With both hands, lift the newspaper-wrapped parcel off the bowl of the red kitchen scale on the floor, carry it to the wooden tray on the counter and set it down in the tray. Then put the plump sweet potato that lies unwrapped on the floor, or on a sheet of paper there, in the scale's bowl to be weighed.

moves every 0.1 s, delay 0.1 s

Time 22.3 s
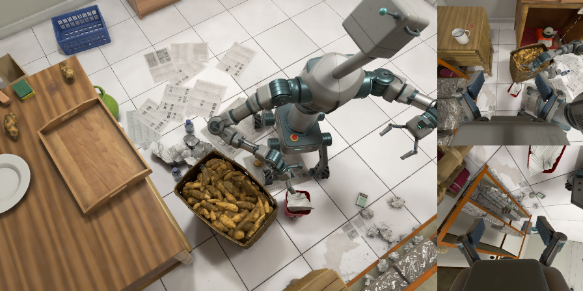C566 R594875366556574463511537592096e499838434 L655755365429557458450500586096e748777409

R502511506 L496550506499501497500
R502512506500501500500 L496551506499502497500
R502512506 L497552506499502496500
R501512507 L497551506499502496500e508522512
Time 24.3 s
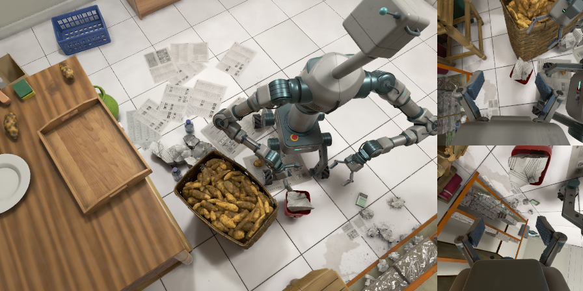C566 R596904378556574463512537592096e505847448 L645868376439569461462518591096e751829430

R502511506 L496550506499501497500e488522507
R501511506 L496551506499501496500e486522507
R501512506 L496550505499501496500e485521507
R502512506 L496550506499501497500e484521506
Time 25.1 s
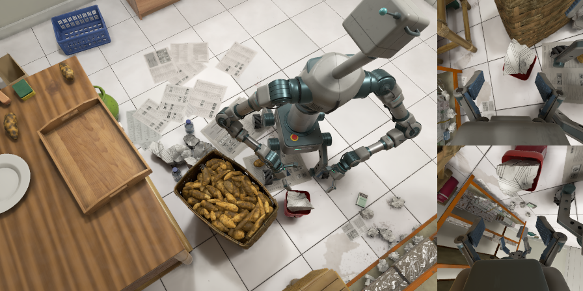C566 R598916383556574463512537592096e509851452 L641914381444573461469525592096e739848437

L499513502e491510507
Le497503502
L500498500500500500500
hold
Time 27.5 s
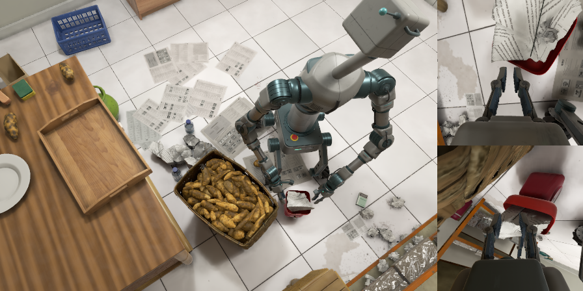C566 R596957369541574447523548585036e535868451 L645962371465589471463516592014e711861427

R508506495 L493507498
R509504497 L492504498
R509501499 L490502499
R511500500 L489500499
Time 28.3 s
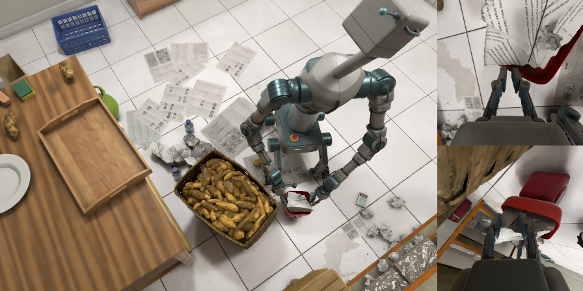C566 R599961367540574446523549584035e542870448 L642966370468590470463517591013e702863425

hold
L491496501
hold
hold
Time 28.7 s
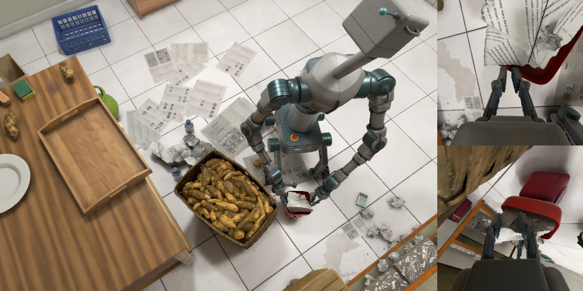C566 R599961367540574446523549584035e542870448 L642966370468590470463517591013e702863425

hold
hold
hold
R505498500 L496496500
R502498499 L501497500500500502500
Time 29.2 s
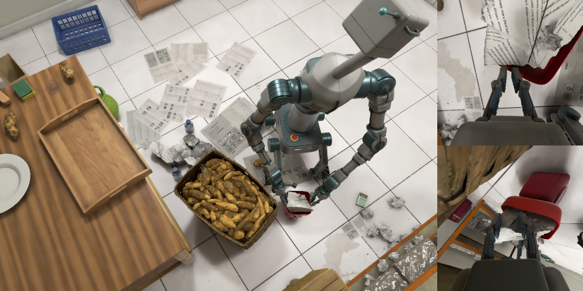C566 R599961367540574446523549584035e542870448 L642966370467590470463517591013e702863425

L502498500501500499500
R501498500 L503500500503500496500
L501501500504500494500
L499502500504500494500
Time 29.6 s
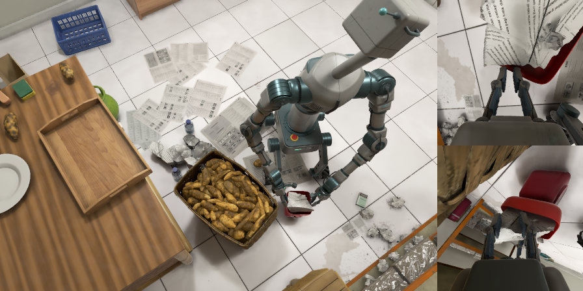C566 R600961367541574447523548585036e541870447 L643967369470592473463515592014e702862424

L497500501
R501498501 L497499501
R503498501 L495498501
R506498501 L493498500
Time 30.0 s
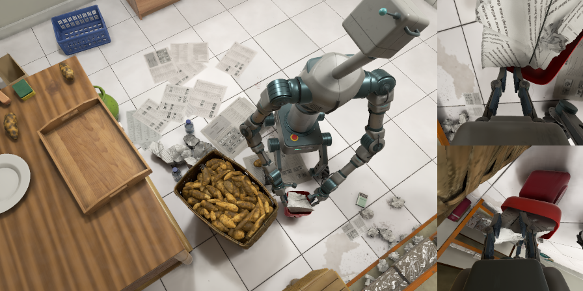C566 R600961367541574447523548585036e541870447 L642967369475594476464514592014e699862422

L493498500
L493497500
hold
hold
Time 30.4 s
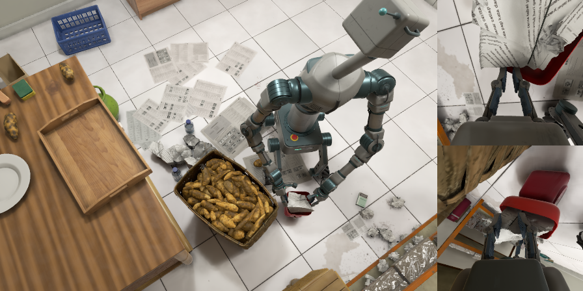C566 R600961367540574447522548585035e542870447 L641968369476594476464514592013e698862422

hold
hold
R505494501 L494492501
R506489501 L493487501
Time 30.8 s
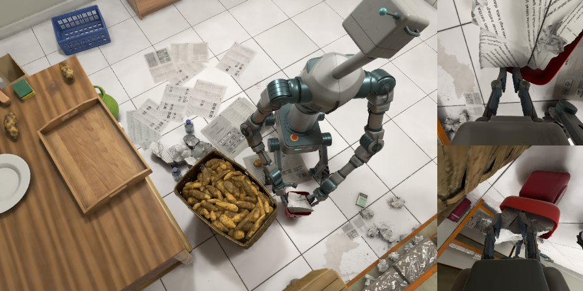C566 R600961367540574447522548585035e542870447 L641968369476594476464514592013e698862422

R506485501 L493483500
R506482500e493497501 L493480500
R505477500 L494475502
R504473500 L494472502500500502500
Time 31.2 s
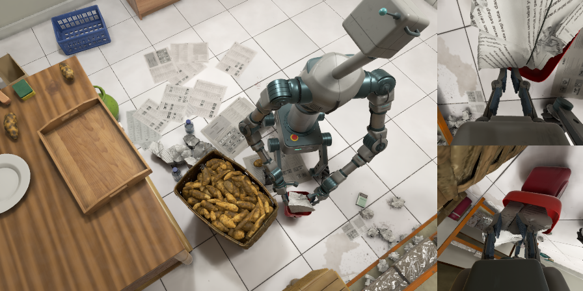C566 R600955367540575447522548585034e540870450 L641961369476594476464514592012e702861422

R504474500 L494474501
R504480500 L495479501e509494495
R505488500 L496487501
R504494500 L495493500
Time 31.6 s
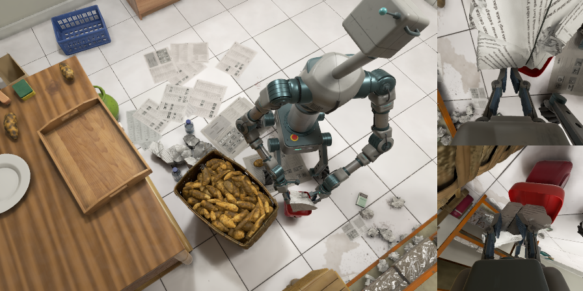C566 R601946367540575447522548585034e536868452 L641952369476594476464514592012e708859422

hold
hold
hold
R505497500499498499500
R505498499499496499500
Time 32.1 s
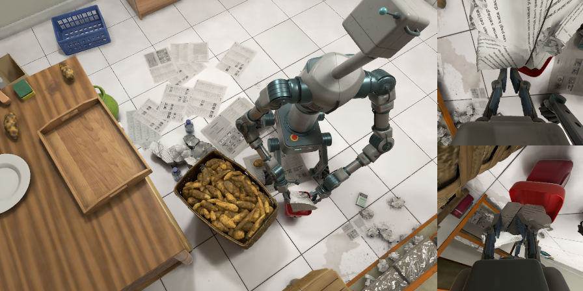C566 R601945367541574447521549585034e535868452 L641952369476594476464514592012e709859422

R505498499500495499500
R505497499500495499500 L494497501
R505497500
hold
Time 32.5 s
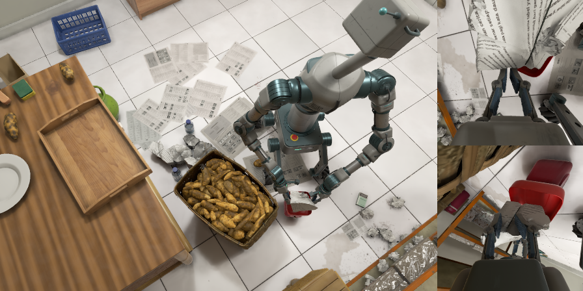C566 R601945366544575450516549586033e532867449 L640952369476594476464514592012e709859422

hold
hold
R505487501 L495485501
R506475501 L496473502
R507462500e489495501 L496460501
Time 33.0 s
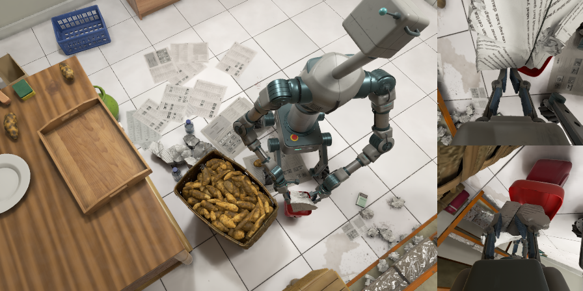C566 R601944367544575450516548586033e532866449 L640951369476594476464514592012e710858422

R508454500 L496452501
R509448500 L496447501
R509448501 L496447502
R509447500500499498500e490494494 L496446501
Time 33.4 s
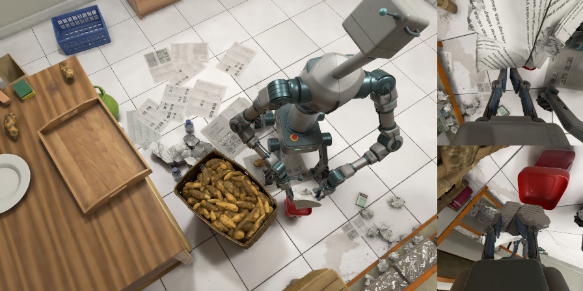C566 R602926367543575450516549586033e526864451 L641933369476594476464515592012e719854421

R508447498e490494489 L496446500500500502500
R508447496499499498500e492496487 L496446499
R507449495499498498500e494497484 L495447498500500502500
R506448491498498498500e495496479 L494447495
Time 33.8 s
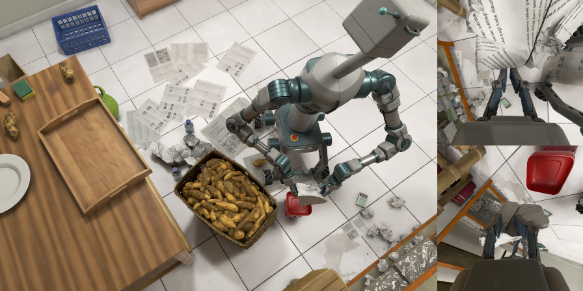C566 R603905366544575450515548586033e521861449 L642911369476594475463515592012e725848418

R505448489499498499500 L493447493499499503500
R504449487499497499500 L493448491499499503500
R503451484498496498500 L492449490499499502500
R502451482498496498500 L491449488498498502500
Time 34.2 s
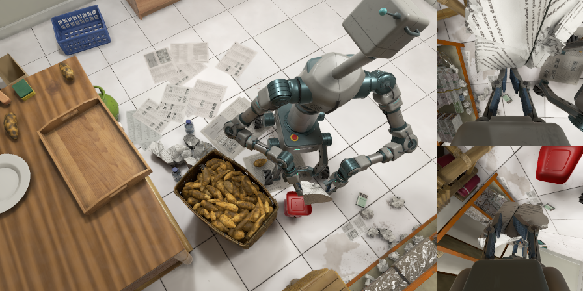C566 R603883361545575451512550586032e519859439 L642890365476593473460515590012e727841412

R501451481498496499500e499490463 L490450487498498502500
R501452480498496500500e499487461 L490451485498498502500
R500453478498496499500 L489452484498497502500
R499453477498495499500 L488452482498497502500
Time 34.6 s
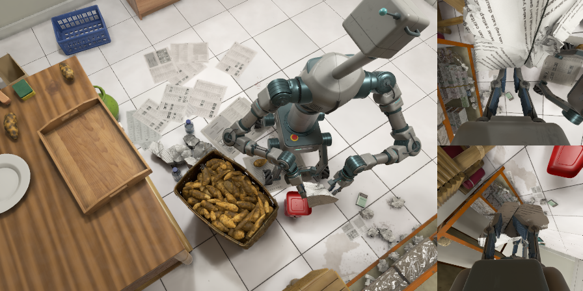C566 R602863353547574451508552585032e517854424 L641871359477593470455517588014e725835404

R499454477497495499500 L488453482498497502500
R499455476497495499500 L487453482497497502500
R498455476498495500500 L487453481497497502500
R498455475498495500500 L487453481497497503500
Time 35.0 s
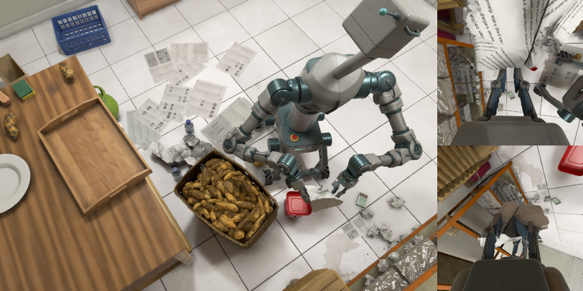C566 R599842341550572452501554584032e519844406 L637850349479591466449519583014e718824393

R499455475497495499500 L487454481497497503500
R499455475497495499500 L487454481497497502500
R498455476498495500500 L486454481497497502500
R499456476498495500500 L487454481497497502500
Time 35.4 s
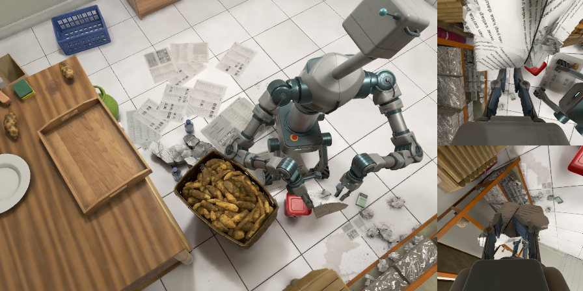C566 R596826330552572453496557582032e521837396 L634834341480590462443521580014e712817388

R499456476497494499500 L487454481497497502500
R499456477497494499500 L487454481497497502500
R500457478497495500500 L487456482497498502500
R501464482498496500500 L489463485497499502500
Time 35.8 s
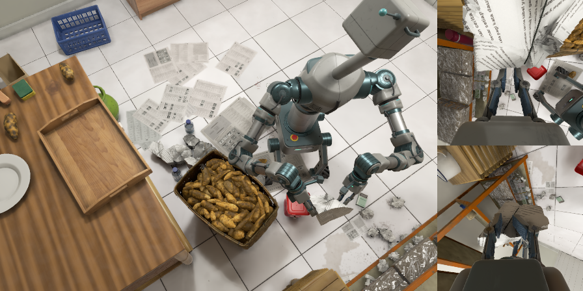C566 R593808319555571455490559580032e525825384 L631817332482589458438522575014e705805382

R503474488498497499500 L491472490498499502500
R505486494 L493483495
R506494500 L495491499
hold
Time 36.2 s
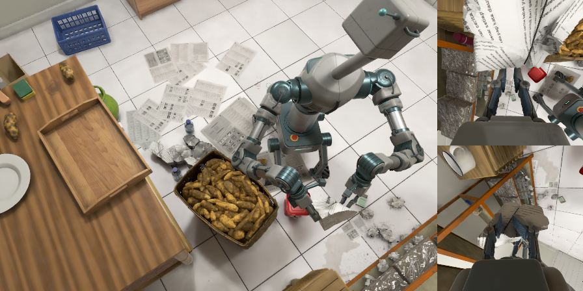C566 R592797313556570456487560579032e528817379 L628806326482588456435523573015e700797379

hold
R507498503 L496495502
R506494503 L496491502498502501500e500492501
R506486503e505490500 L496483502e501481503
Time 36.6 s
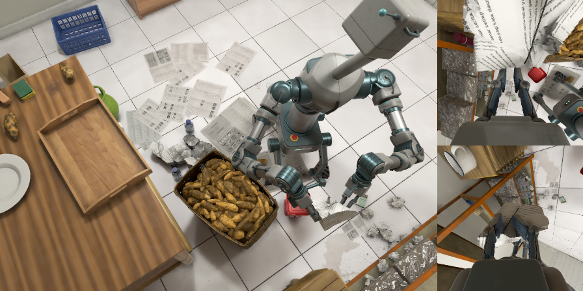C566 R592796313556570455487561578032e528817379 L628806326482588456435523572015e700797379

R506478504499499499500e507483502 L496475503498501501500e501472505
R507474505e509479502 L496471503e500467507
R507471504e510477501 L496468502e499465507
R507475502e509478502 L496472502499502501500e498470507
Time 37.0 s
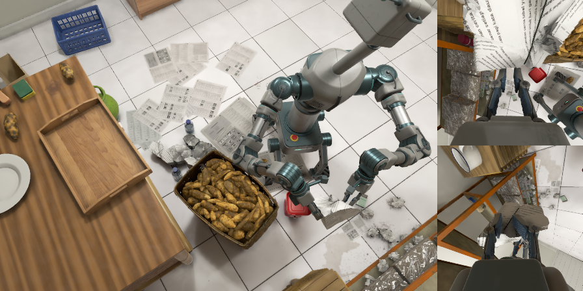C566 R592788313556569454487562578032e529810379 L628798327483587455435524572015e701786382

R507478502e509479503 L496475501e497473507
R506479502e508480504 L496476501e497474507
R506479503e508480504 L496476501e497474507
R506481502e507481504 L496477501e497475507
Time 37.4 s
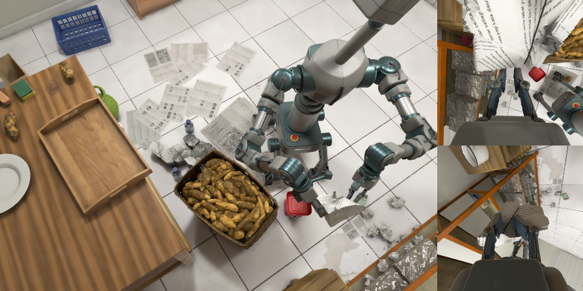C566 R592777313556569454487562578032e531799381 L628787327482587455435524572014e701772385

R507481502e508481503 L496478501e497475506
R507482502e508482503 L496479501e496477506
R507481502e508481503 L496478501e496477506
R507481502e508481503 L496478502e495476506
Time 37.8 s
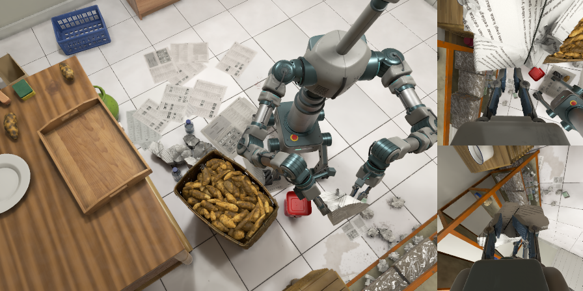C566 R592768313556569455487562578032e533790383 L628778326482587455435524572014e701761388

R506483502e508481503 L496479502e496477505
R506483502e509482503 L496480501e495477505
R507486502501499500500e509484503 L496484500500501501500e496478505
R507492502e509489503 L497488501e496483504
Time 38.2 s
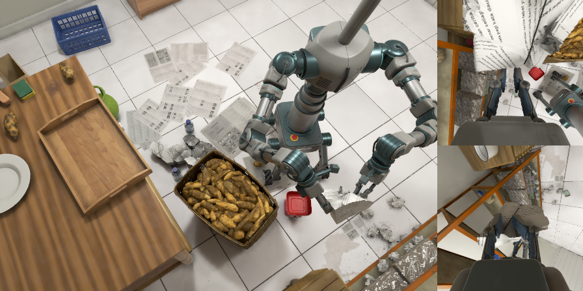C566 R592760313556569455487561578032e535781385 L628770326482588455435524572014e701750391

R507499502e509497501 L497495501e497493502
hold
R506501501 L496498500500502501500
hold
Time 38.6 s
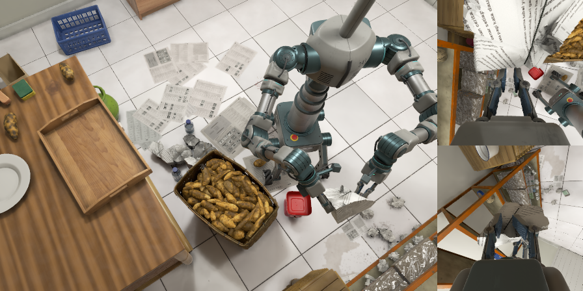C566 R592759313556570455487561578032e536779386 L628769326483588456435524572014e701746392

hold
hold
Re492493500
R507498503e480484503
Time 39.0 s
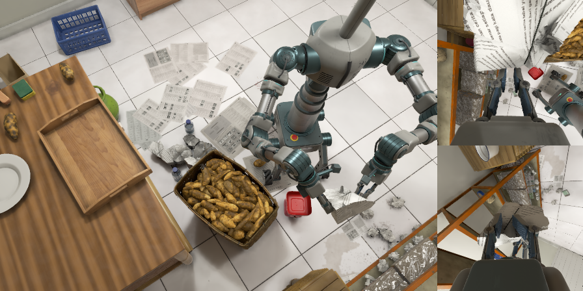C566 R592759312556570455487561578032e536779386 L628769326482588456435523573014e701745392

Re477480504
R506498504e478478505
Re480477505
R507498503501498499500e483476504
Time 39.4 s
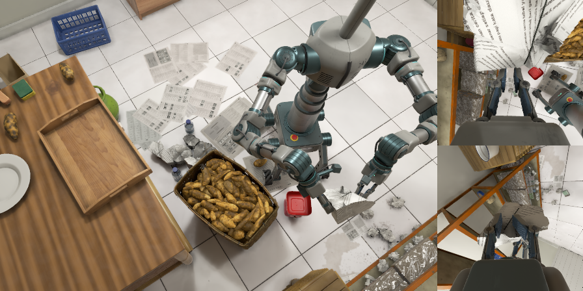C566 R592759312555570455487561578032e526771388 L628769326482588456435523573014e701746392

Re486477504
Re491483503
R506498504
hold
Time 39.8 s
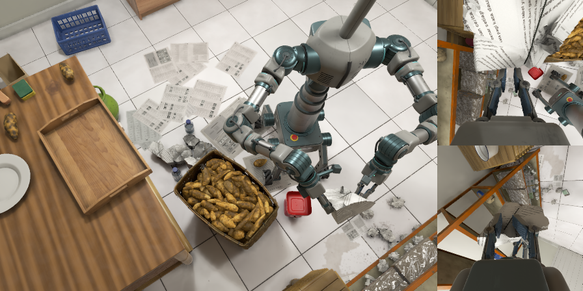C566 R592759312556570455487560579032e518761391 L629769326482588456435523573015e701745392

hold
L496496502
B499506500
B497518500
R510498504 B495534499
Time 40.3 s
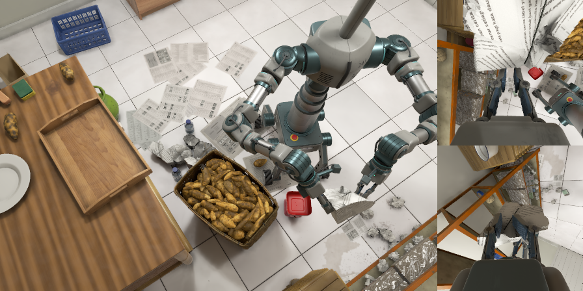C566 R592759312556570456487560579032e519760391 L629769326483588456435523573014e702745392

B493547499
B492555499
B492554499
B493547499
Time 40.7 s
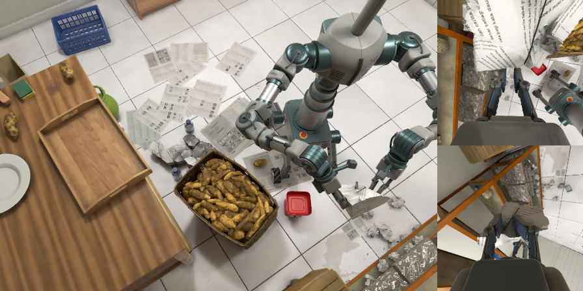C566 R609759317556570455487560579032e537760395 L646769331483588456435523573014e721746397

B494533499
B497517500
hold
hold
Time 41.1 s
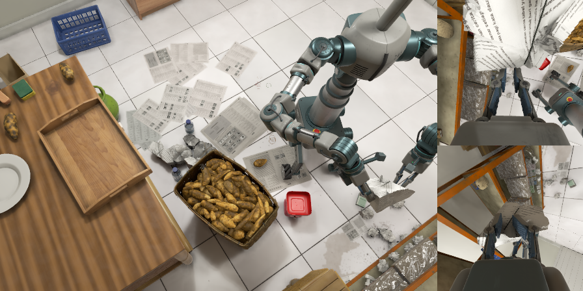C566 R628758323555571455487560579032e552760401 L665769336481588456435522573014e735745401

hold
hold
hold
hold
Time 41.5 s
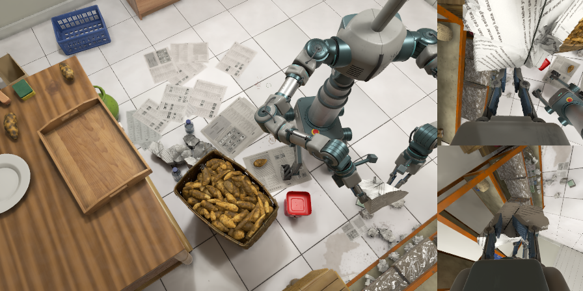C566 R622759322556570455488560579032e550760401 L659769335483588456436524573014e733745401

hold
hold
hold
hold
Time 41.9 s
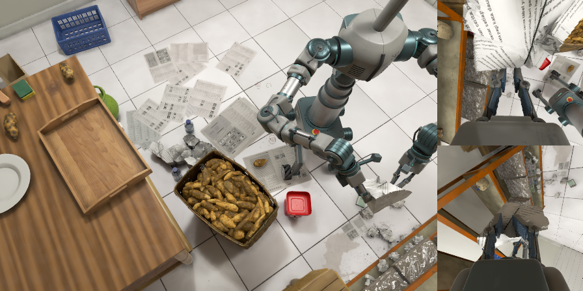C566 R625759322556570455487560579032e552760401 L662769335482588456435523573014e735745401

B498500500
B494500501
B488499502
B480498503
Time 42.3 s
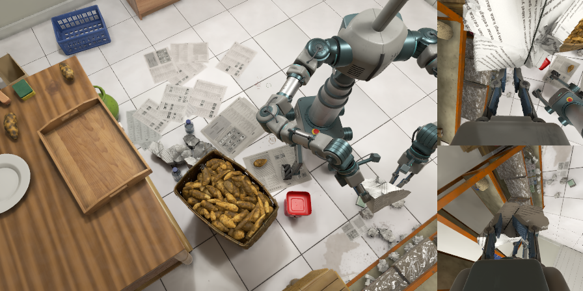C566 R625759322556570455487560579032e551760402 L661769336482588456435523573014e734745402

B473497504
B467496505
B461495506
B456495507
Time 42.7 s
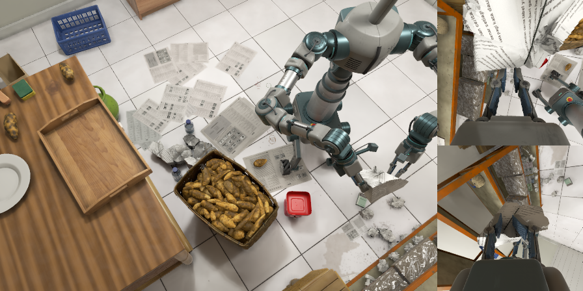C566 R624759333556570456486560579032e550760411 L661769347483588456434523572014e733745414

B450494508
B446494509
B441493509
B438493510
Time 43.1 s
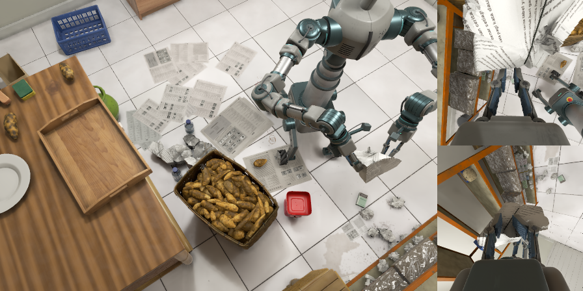C566 R623759353557570457484560578032e547760429 L659769368484588456433523570014e730745436

B434492510
B432492510
B430492511
B429492512
